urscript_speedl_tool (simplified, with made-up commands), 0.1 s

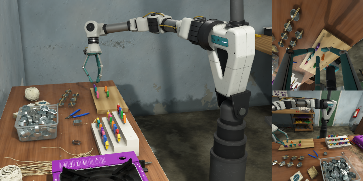R -224 564 1877, 6 94 -33, 97 2 24, 30, tips 0 -22 199, 18 11 199, -18 11 200. Base. Camera 647, 0 31 95, 100 0 0

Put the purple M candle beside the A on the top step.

speedl(in_tool([0.016, 0.003, 0.046, -0.03, 0.00, -0.08]), a=5)
rq_move(212)
set_thumb([0.000, 0.013, 0.005])
set_index([0.000, 0.000, 0.000])
set_middle([0.009, -0.010, 0.000])
set_base([0.000, 0.000, 0.00])
